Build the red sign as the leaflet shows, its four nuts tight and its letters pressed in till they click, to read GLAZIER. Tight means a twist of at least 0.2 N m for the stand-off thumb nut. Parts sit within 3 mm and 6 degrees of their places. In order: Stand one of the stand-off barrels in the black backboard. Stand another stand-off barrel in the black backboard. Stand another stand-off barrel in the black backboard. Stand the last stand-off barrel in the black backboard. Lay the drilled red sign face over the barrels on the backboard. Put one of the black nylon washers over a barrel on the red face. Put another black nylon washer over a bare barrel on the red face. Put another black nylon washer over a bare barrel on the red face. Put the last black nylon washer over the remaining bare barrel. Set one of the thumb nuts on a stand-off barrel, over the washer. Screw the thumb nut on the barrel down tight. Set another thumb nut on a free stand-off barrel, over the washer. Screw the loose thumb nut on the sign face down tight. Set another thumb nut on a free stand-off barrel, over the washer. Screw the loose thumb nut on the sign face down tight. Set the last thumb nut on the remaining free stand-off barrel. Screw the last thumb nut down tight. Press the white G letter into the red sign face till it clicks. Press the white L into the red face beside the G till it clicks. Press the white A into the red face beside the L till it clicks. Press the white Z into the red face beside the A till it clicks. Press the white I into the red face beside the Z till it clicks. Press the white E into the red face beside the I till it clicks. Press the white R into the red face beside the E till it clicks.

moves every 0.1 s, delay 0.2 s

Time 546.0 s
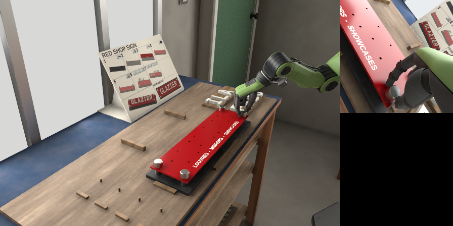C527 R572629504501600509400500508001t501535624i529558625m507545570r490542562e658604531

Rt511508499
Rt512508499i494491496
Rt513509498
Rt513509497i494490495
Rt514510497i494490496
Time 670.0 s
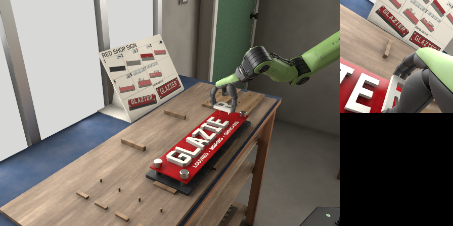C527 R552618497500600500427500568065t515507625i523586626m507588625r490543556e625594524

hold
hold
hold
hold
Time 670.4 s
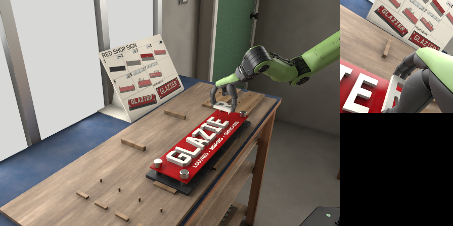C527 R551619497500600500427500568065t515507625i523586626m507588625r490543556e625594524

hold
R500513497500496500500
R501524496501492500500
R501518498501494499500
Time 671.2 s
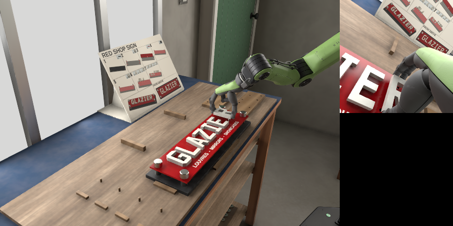C527 R552626497501600501422500562065t515507625i523586626m507588625r490543556e628597525

R500501499
R500504499499500501500
R500505499
R500505500
R501506500
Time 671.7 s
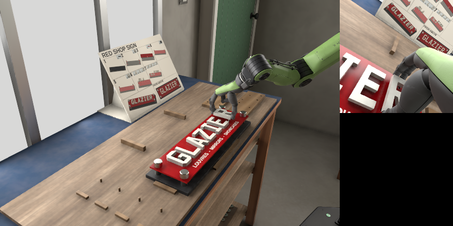C527 R552627496500600500422500563065t515507625i523586626m507588625r490543556e628597525

R501506500499500500500
R500505500
R500505500499500501500
hold
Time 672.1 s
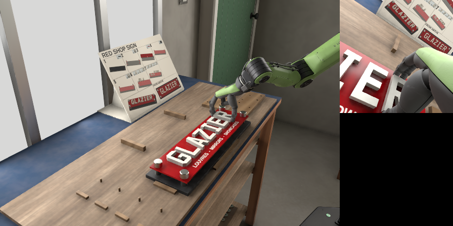C527 R552629496500600499422500563065t515507625i523586626m507588625r490543556e629598525

hold
hold
R500501500500500499500
R500499500
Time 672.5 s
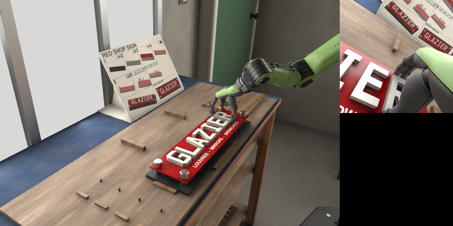C527 R552629496498600499422500563065t515507625i523586626m507588625r490543556e630598526

hold
R500499500500500500500
hold
hold
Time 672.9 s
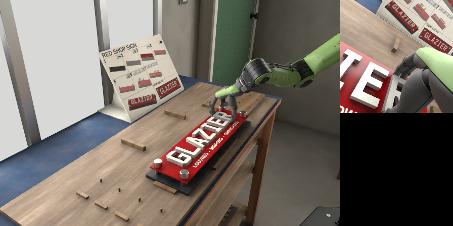C527 R552629496499600499422500563065t515507625i523586626m507588625r490543556e629598526

Rt501511500i500495500m500494500
Rt501500500i500500501m500499500
Rt500499500i500502500m500501500
Rt500498500i500503500m500503500
Rt500497500i500504500m500504500
Rt500494500i500505500m500505500r500499502
Ri500504500r500499505
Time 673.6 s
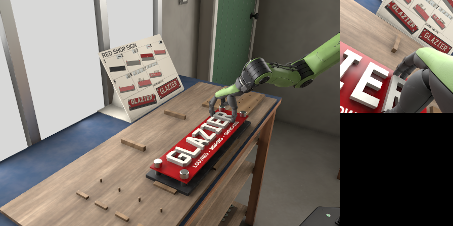C527 R551629496499600499422500563072t515504625i523590626m507591625r490543556e629598526

Rr500499505
R501496500500501500500r500499506
R501489500500502500500i500501499r500499505
R503480498500502500500r500499504
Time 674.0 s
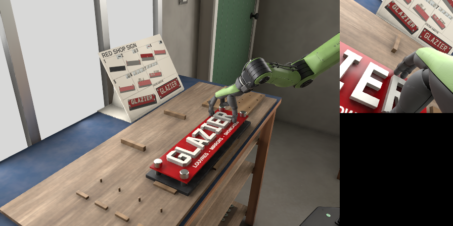C527 R552629496499600499422500563081t515499625i523594626m507595625r490541562e629598526

R508472495500502499500
R519474489501498499500
R531485483501492499500
R538493480500488500500
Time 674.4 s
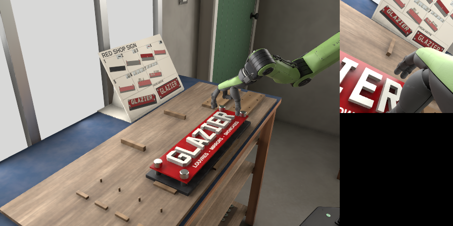C527 R556618494499600499423500564081t515499625i524595625m507595625r490540565e627596525

R537495480500486500500
R535496480500484499500
R532496481501484499500
R524497486500488499500
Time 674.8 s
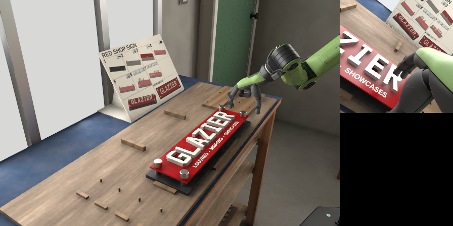C527 R572615485499600500411499547081t515499625i524595625m507595625r490540565e634602526

R511499493
R502501497500499499500
hold
hold
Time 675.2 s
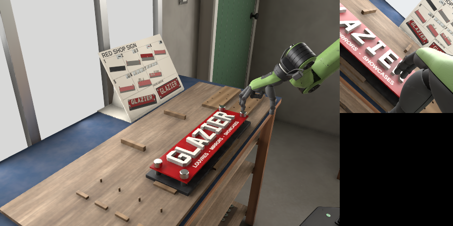C527 R578615482500600500407500537081t515499625i524595625m507595625r490540565e637604526

hold
hold
hold
hold
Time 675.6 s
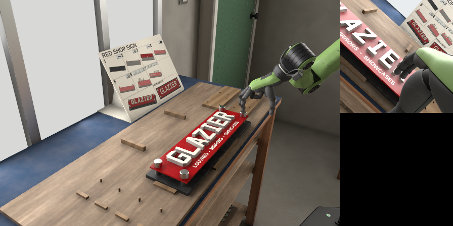C527 R578615482500600500407500537081t515499625i524595625m507595625r490540565e637604525

hold
hold
hold
hold
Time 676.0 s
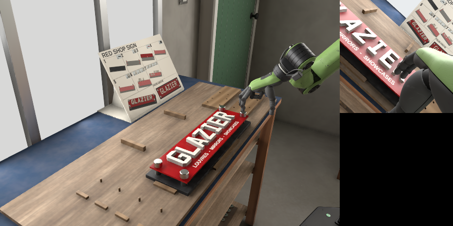C527 R578615482500600500407500537081t515499625i524595625m507595625r490540565e637604525

hold
hold
hold
hold
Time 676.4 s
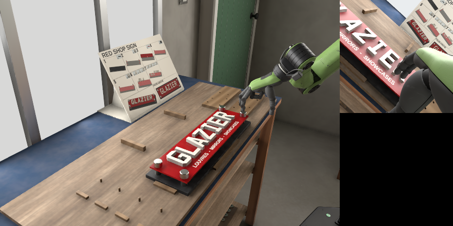C527 R578615482500600500407500537081t515499625i524595625m507595625r490540565e637604525

done
